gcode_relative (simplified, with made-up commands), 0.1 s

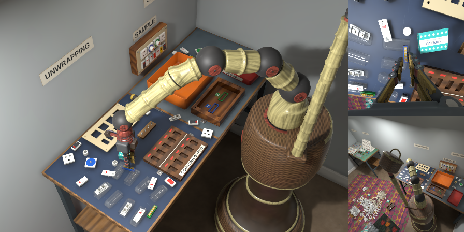R 676 324 64, 0 0 -100, -6 -100 0, 16. Base. Camera 248 1228 1474, 16 -64 -75, -97 -24 0

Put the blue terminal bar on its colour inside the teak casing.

G91 G1 X-0.2 Y-0.2 Z-5.1
